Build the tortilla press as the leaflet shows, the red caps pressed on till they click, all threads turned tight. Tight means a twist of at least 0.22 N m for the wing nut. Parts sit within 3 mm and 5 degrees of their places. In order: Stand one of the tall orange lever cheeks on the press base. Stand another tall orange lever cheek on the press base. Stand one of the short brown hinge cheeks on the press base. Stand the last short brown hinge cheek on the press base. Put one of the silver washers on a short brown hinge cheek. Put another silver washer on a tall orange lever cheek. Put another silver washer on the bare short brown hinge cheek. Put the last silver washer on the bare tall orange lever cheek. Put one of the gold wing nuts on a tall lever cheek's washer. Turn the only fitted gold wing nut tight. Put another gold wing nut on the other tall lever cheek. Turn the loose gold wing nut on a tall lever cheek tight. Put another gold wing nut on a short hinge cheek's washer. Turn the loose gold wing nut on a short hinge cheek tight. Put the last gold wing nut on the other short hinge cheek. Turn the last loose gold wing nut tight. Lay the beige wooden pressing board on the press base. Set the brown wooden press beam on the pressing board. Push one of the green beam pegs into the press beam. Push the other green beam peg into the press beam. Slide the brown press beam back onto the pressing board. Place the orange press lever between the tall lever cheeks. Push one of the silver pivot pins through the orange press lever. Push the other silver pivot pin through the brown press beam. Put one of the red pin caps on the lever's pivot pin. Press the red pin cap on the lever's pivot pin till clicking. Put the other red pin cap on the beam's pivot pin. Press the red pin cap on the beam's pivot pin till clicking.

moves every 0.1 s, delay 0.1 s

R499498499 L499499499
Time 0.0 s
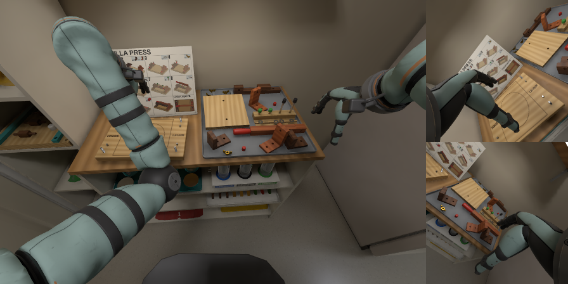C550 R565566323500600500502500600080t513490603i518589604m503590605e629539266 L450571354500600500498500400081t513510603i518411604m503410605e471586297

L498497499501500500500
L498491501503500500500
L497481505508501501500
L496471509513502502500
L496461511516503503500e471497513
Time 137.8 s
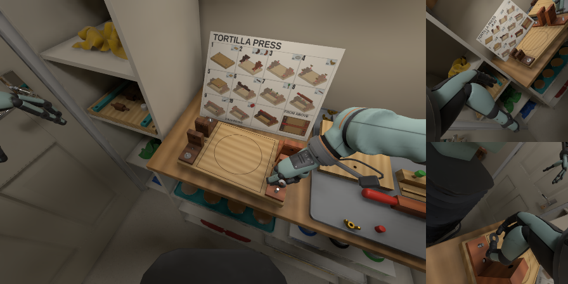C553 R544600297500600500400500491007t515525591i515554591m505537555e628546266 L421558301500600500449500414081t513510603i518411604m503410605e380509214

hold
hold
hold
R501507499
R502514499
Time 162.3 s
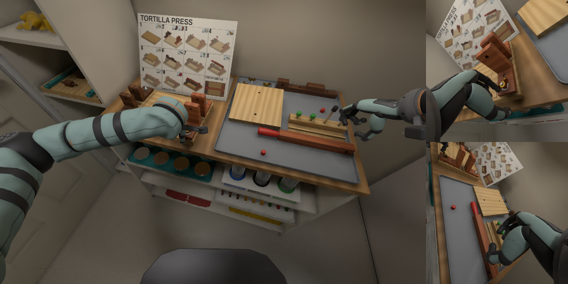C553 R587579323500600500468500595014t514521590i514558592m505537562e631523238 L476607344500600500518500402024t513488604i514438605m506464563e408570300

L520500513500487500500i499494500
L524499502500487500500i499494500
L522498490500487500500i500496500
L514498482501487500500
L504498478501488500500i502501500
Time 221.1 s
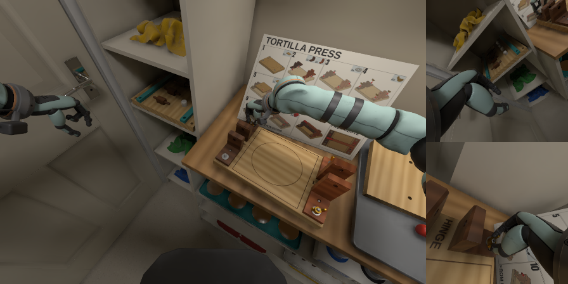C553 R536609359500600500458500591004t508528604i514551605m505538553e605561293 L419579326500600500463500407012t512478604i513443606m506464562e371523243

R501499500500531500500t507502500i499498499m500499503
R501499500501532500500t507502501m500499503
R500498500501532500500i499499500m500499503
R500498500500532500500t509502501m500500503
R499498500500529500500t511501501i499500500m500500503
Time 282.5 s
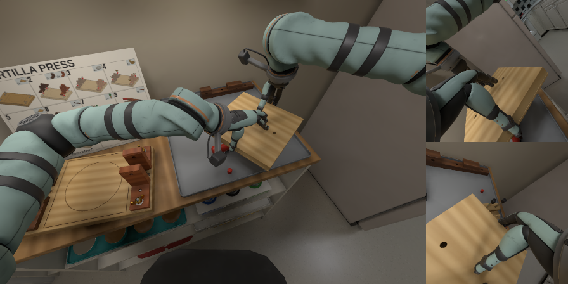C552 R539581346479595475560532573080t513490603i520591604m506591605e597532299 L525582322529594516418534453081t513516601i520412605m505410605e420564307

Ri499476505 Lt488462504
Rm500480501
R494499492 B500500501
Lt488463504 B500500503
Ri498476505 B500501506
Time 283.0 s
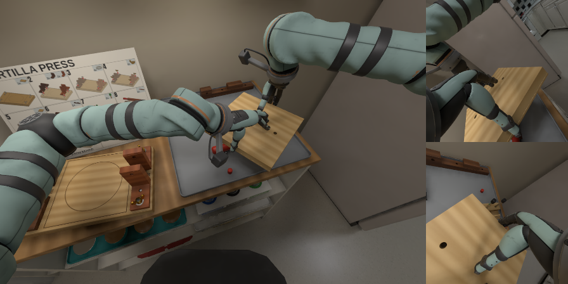C552 R539581346480595475560532573080t513490603i521590604m506591605e597532299 L525582322529594516419534453081t513515601i520412605m505410605e420564307

Ri498475505m499480501 L502498504 B500501508
Lt487463504 B500502510
B500502512
B500502514
B500503515
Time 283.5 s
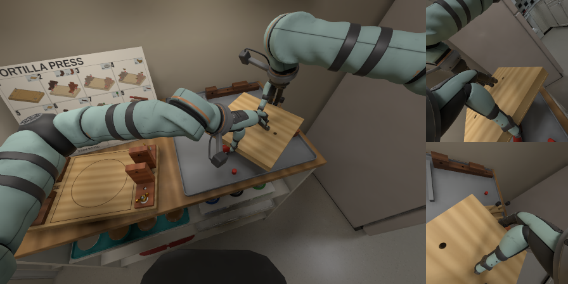C552 R539581346480595475560532573080t513490603i520589604m505589605e597532298 L525582322529594516419534453081t512516601i520412605m505410605e420564306

B500503516
B500503516
Rm500481500 B500503516
B499502516
B499502515
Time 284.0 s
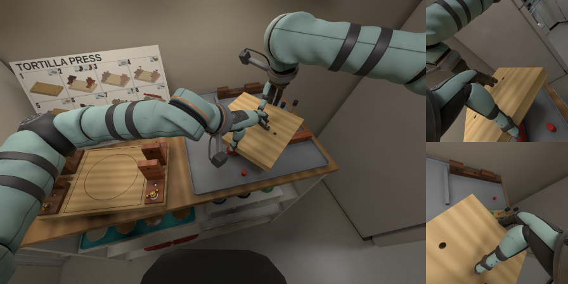C552 R539581346480595475560532573080t513490603i520589604m505589605e597532298 L525582322530594516419534453081t512517601i520412605m505410605e420564306

Ri499476504 B500502514
B500502512
Rm500482500 Lt488462505 B500502510
B500502508
Rm500481501 B500501506
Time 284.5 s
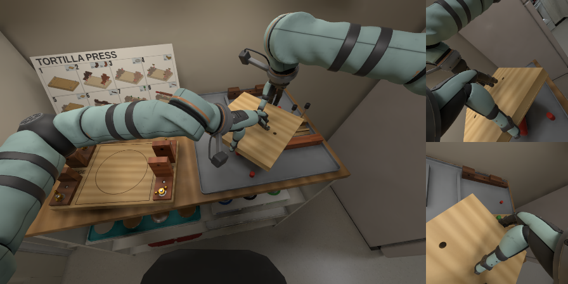C552 R539581346480595475560532573080t513489603i520590604m505590605e597532299 L525582322530594516419534453081t511516601i520412605m505410605e420564307

Lt489463505
B500500503
Ri498474505 Lt490464505 B500502510
B500504522
Lt490465505 B500506533
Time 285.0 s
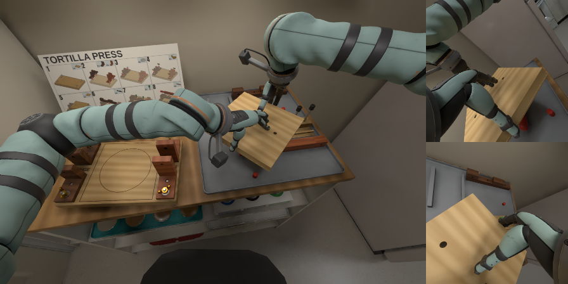C552 R539581346480595475560532573080t513489603i520590604m506591605e596532299 L525582322529594516419534453081t511516601i520412605m505410605e420564307

Ri499474505m500480501 B499507544
B499509554
Lt489466505 B499510562
B499511567
Ri498474504 B498512572
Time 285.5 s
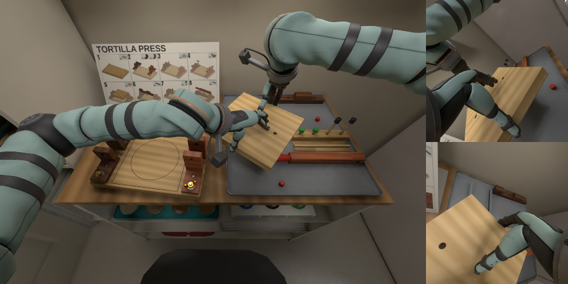C552 R539581346480595475560532573080t513489603i520589604m506589605e597532298 L525582321530594516419534453081t512516601i520412605m505410605e420564306

Lt488466505 B498513574
Ri498475504m500482500 B498513575
B499512573
B499511569
B499511564
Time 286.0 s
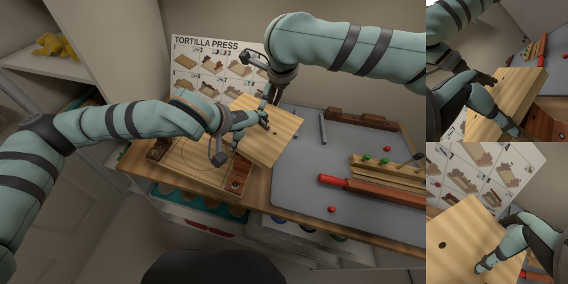C552 R540581346480595475560532573080t513489603i520589604m506589605e597532298 L525582322530594516419534453081t512517600i520412605m505410605e421564306

Rm499482501 Lt489465505 B499510557
B499508547
B499506537
Ri499475504 B500504526
Rm500483501 Lt490464505 B500502515
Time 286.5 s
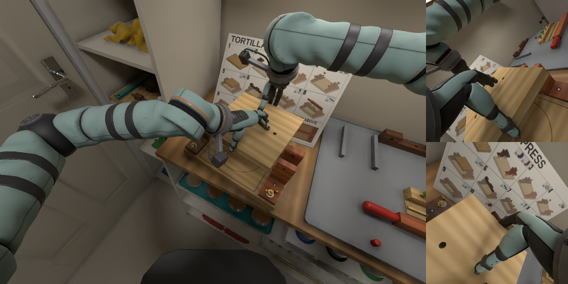C552 R540581346480595475560532573080t513489603i520589604m505589605e598532298 L525582322530594516419534453081t511517600i520412605m505410605e421564306

Lt490463505
hold
Ri499475504
hold
Rm501483501
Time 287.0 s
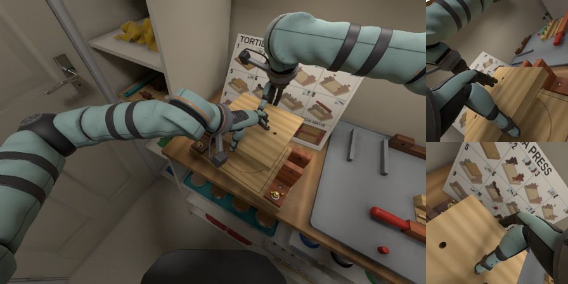C552 R539581346480595475560532573080t513489603i520589604m505589605e597532299 L525582322529594516419534453081t512517601i520412605m505410605e420564306

Lt490464505
hold
hold
R494508492 L503506503
R494517491 L503516503
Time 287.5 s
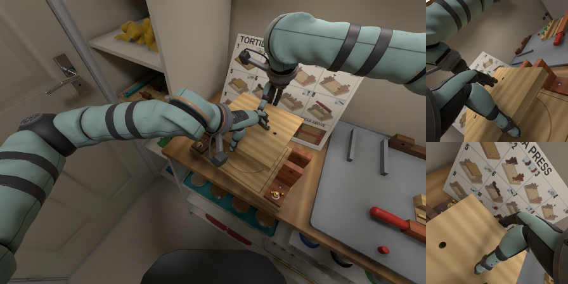C552 R539581346480595475560532573080t513489603i520589604m506590605e597532299 L525582322529594516419534453081t512517601i520412605m505410605e420564307

R494522492 L502521503
R493524492m499483501 L502522503t491464505
R493523492 L502522503502502499500t491464505
R493522492 L502521503
R494522492 L503520503
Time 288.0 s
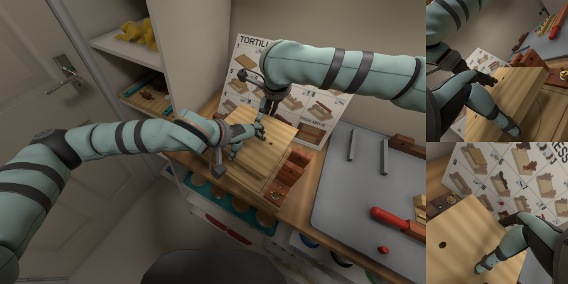C552 R540593346480595475560532573080t513489603i520589604m505590605e598539299 L525594321530594516419534453081t513517601i520412605m505410605e420573303

R494522492 L503519503
R493520492 L502518504
R493517493 L502515504
R493510493 L503508503
R493503492
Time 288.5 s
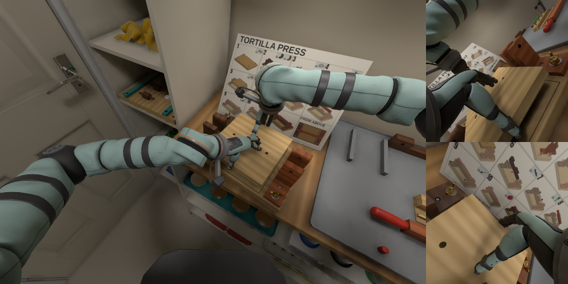C552 R540604346480595475560532573080t513489603i520589604m505590605e597546300 L525606321530594517419534453081t513516601i520412605m505410605e419581300

Rm500483500 L502497504
Lt489464505
R494500492 L502498504
R494504492499499503500 L503501503501501501500
R494508491499499504500m500483501 L504504502501501502500
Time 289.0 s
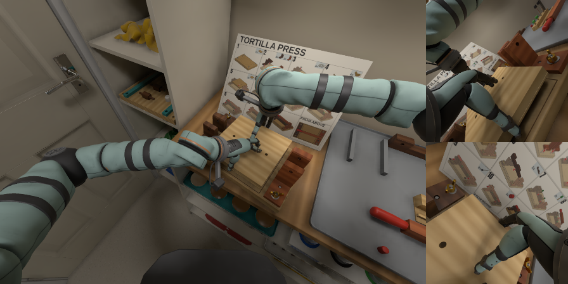C552 R540606346480595475560532573080t513489603i520589604m505590605e598546300 L525607321530594516419534453081t513516601i520412605m505410605e419582299

R494510491i498475505 L504507503
R493510492 L503508503
R493508492e497511501 L502506503
R493505492 L502503504
R493503492 L502501504t488465504
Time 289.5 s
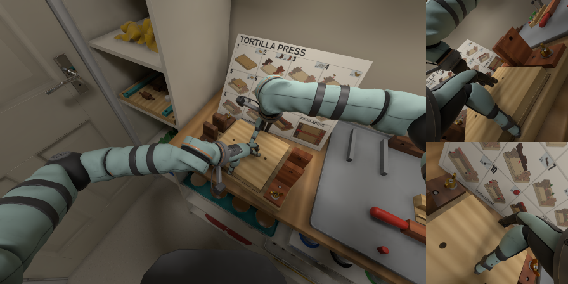C552 R540611346478594475559533573080t513489603i520590604m505590605e599550299 L525612321528594516418533453081t513516601i520412605m505410605e420585298

hold
hold
Ri499474505
R493500493 L502497504
R496500497 L498497498
R500500501 L493497492t490464505
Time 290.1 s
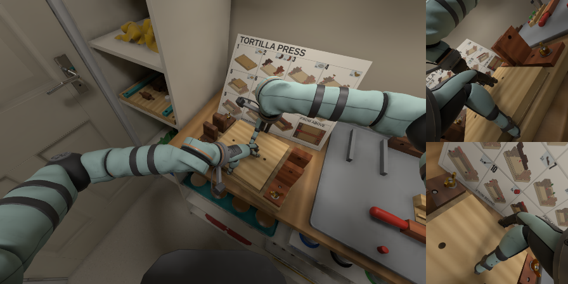C552 R540611346478594476559533573080t513489603i520588605m505588605e598551299 L525612321528595516418532453081t512516601i520412605m505410605e420585298

R503500504i499480503m501489501 L491498489t491467504
R504500505i499486502m501494501 L490498488t494472502
R504499505i499492501m500500501 L491497489t496480501
R504499504i500498500m500510500 L493497491t499489500
R503499502i500504500m500513499 L496498495t502498500
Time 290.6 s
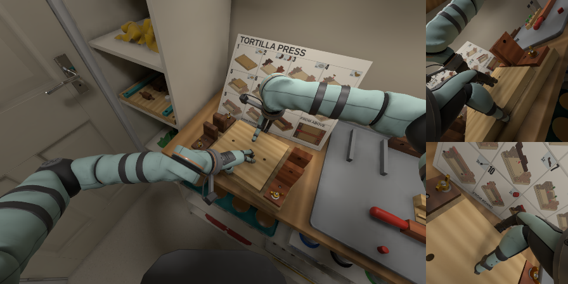C552 R543612350477594474558535573071t513490603i519571608m506575607e599552299 L520612315529594517418533454067t504490606i520412605m505410605e415587295

R501498500i501511498m500511498 Lt504505500
Ri501518497 Lt507520499
Ri501516496 Lt507521498
Ri501512497 Lt505517497
Rm500501500 Lt503509498
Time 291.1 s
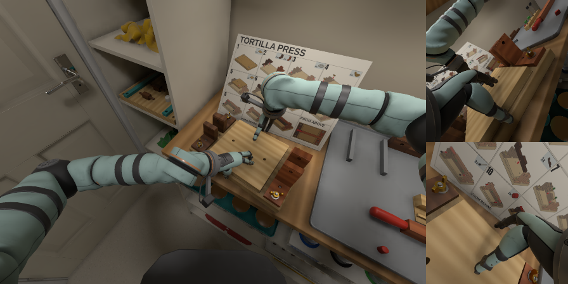C552 R543612350477594474558535573080t513490603i520582606m506589605e599552299 L519612314529594517418533454078t510501606i520412605m505410605e414587294

R498498499 L499498498
Ri500502499
R498499499 L499499499
R499499499
hold
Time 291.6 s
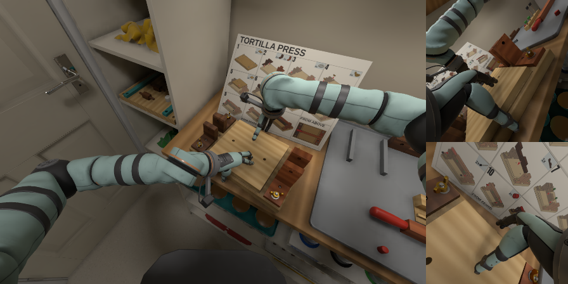C552 R543612350477594474558535573080t513490603i520587605m506590605e599552299 L519612314529594517418533454081t513510603i520412605m505410605e414587294

hold
R501484499 L499486499
R504471496t499507501i500499500m500497500 L496474499500499501500
R517468486501499499500t499512501i500494500m500492500 L481473501500496502500
R533469476502499498500t500515501i500491500m500488500 L464477503498493503500
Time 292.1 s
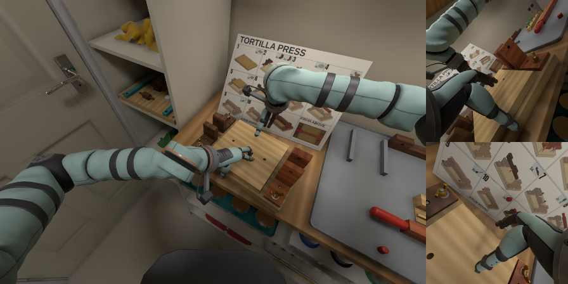C552 R545604349477594474558535574080t513493604i520583606m506588605e600548298 L517605314527595517418532453081t513510603i520412605m505410605e414584296

R542471470503499497500t500512500m500488500 L453482504497491503500
R547475469503498497500t500511500i500493499m500488500 L447485505497490504500e458470485
R550479470503498497500t500506500i500491499m500489500 L445487506497489505500e457467481
R553481473503498496500t500504500i500501500m500499500 L445487507497489504500
R556486478503498496500t500508499i500499500m500498499 L445487507496489504500
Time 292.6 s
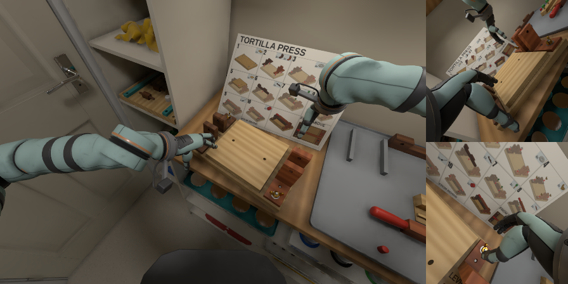C552 R570591334483596480557526578047t513510605i520570605m506570605e620537279 L490597318518597517426525437081t513510603i520412605m505410605e393569290

R558491482503498497500t500502500i500496500m500497500 L445487507496489504500
R559496486503498497500t500502500i500496500m500497500 L445487507496489504500
R560500490503498497500t500498500i500500499 L445487507496489504500
R560505495503498497500t500499500i501500500 L445487507496489504500
R559509498504498496500i500498500m500499500 L445487507495489503500
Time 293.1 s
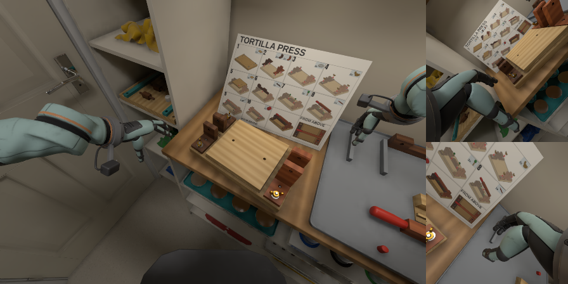C552 R603589327489598486555518581043t513513604i520569605m506568605e632530251 L459590322508599512440515422081t513510603i520412605m505410605e375549271

R558512501504498496500t500499500 L445487507495489503500
R558515504504499497500i500498500 L446487507496489503500
R558517506504499497500 L447487507496490503500
R557519506504498497500 L450488506495490502500
R555519507504498497500 L459490504496492502500
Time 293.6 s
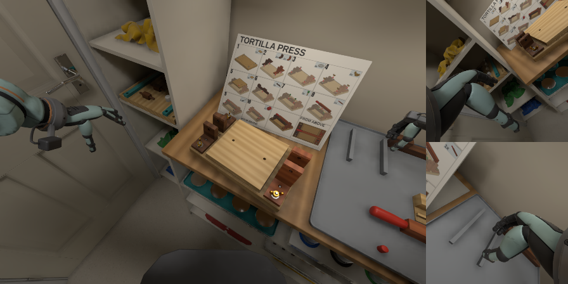C552 R636597329494600492553509584042t513512604i520567605m506567605e633528242 L429584327502600504456505410081t513510603i520412605m505410605e370530250

R552518507504498497500 L471493503498495502500
R543515505504499497500 L485496501499497501500
R530511504503499497500
R515505502
hold
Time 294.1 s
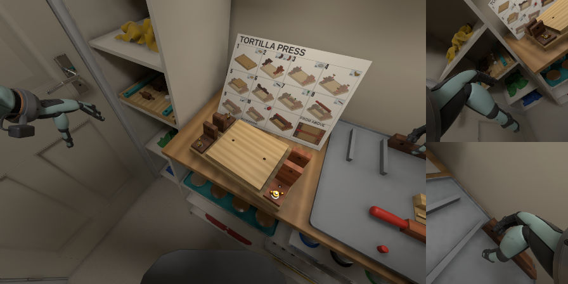C552 R659606332499600498551502586042t513512604i520567605m506567605e633533245 L418581328500600501463501407081t513510603i520412605m505410605e370524244

L499499499
hold
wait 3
R499499500
hold
hold
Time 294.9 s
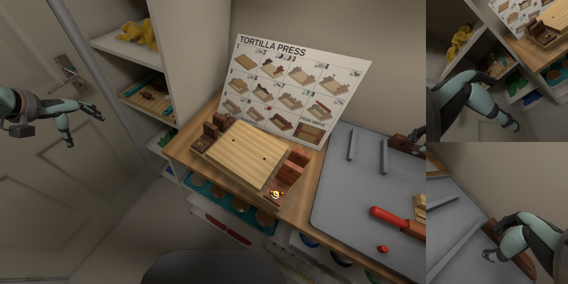C552 R660606332499600498551502586042t513512604i520567605m506567605e634534246 L418581328500600501463501407081t513510603i520412605m505410605e370525244

hold
B498497500
B492486500
B485473499
B479462498
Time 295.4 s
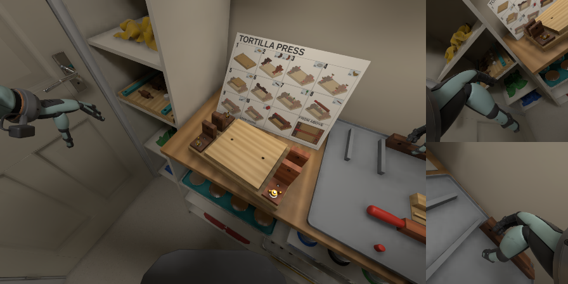C552 R660605332500600498551502586042t513512604i520567605m506567605e635534245 L419582327501600501463501407081t513510603i520412605m505410605e372524244

B475456498
B475455499
B477459499
B482468499
B489481499
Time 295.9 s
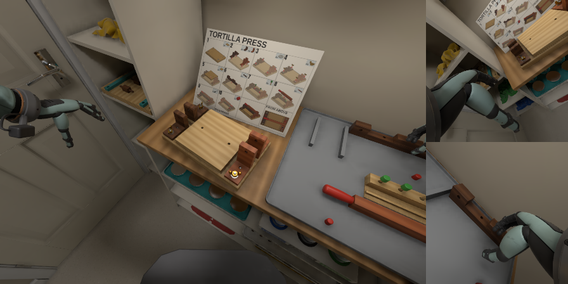C552 R659607333499600498551502586042t513512604i520567605m506567605e630534248 L418581328500600501463501407081t513510603i520412605m505410605e366525247

hold
hold
R496497501
hold
hold
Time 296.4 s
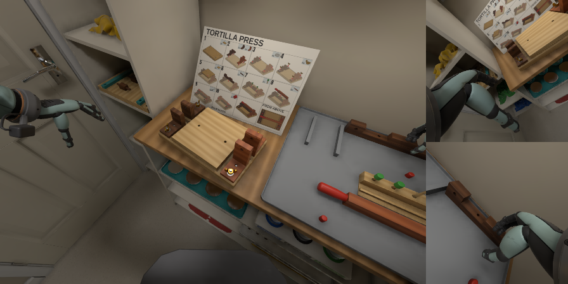C552 R660606332500600498551502586042t513512604i520567605m506567605e635534245 L418582328501600501463501407081t513510603i520412605m505410605e372525244

hold
hold
hold
hold
hold
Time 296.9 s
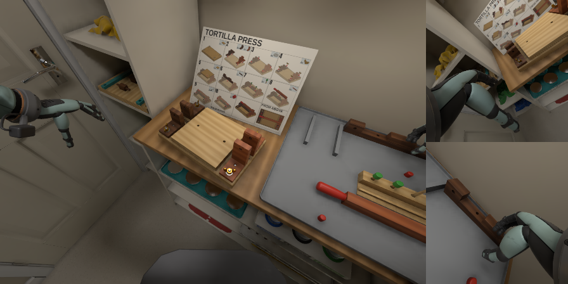C552 R659606332499600498551502586042t513512604i520567605m506567605e633534246 L418581328500600501463501407081t513510603i520412605m505410605e370525245

R501495509
R504491520501500500500
R506489530501501499500
R507490534501501499500
R504499525
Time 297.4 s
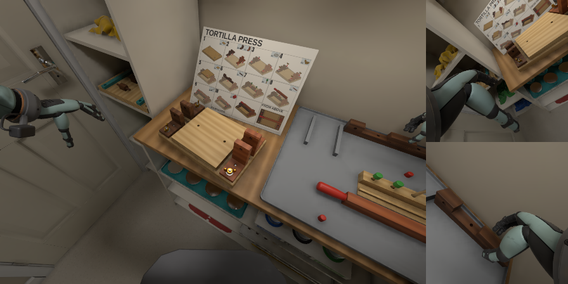C552 R661603343500600499552501586042t513512604i520567605m506567605e633538252 L418581328500600501463501407081t513510603i520412605m505410605e370525245

R501509513501501499500
R501507504
hold
hold
hold
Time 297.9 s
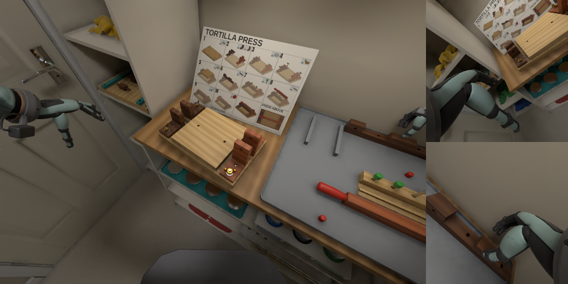C552 R663606348500600500552500585042t513512604i520567605m506567605e631543259 L418581328500600501463501407081t513510603i520412605m505410605e370524244

R499510500
R499521500
R500522499
R500517499
R499509498
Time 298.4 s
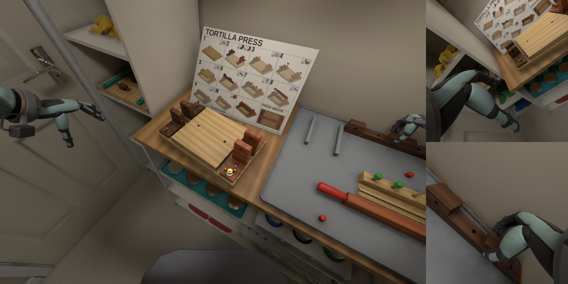C552 R663614348500600500552500585042t513512604i520567605m506567605e631547261 L418581328500600501463501407081t513510603i520412605m505410605e370525244

hold
hold
Rt500502500i500497500m500497500
Rt500508500i500492500m500492500
Rt500512500i500488500m500488500
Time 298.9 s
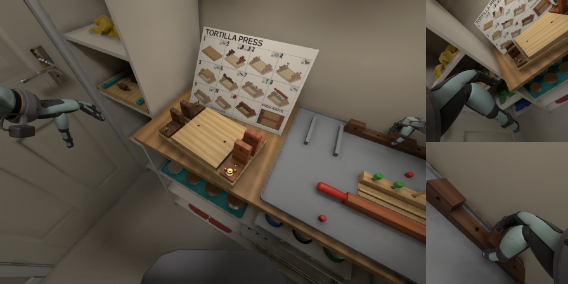C552 R663616348500600500552500585040t513513604i520565605m506566605e631548261 L418581328500600501463501407081t513510603i520412605m505410605e370524244

R500498499t500503500i500498500m500499500
Rt501512497i499495498m499495498
Rt502523493i498490497m499491496
Rt503529489i498485496m499486495
hold
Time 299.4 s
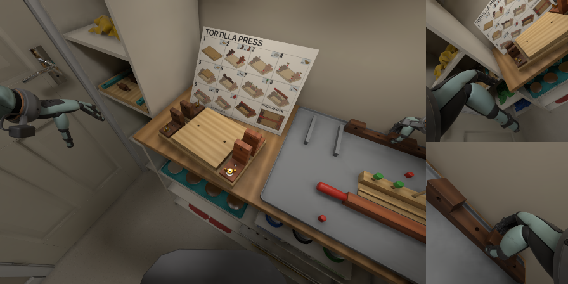C552 R663616348500600500552500585025t513522604i519559605m505559605e631548261 L418581328500600501463501407081t513510603i520412605m505410605e370524244

Rt503529489i499483495m500485495
hold
hold
Rt503529488
hold
hold
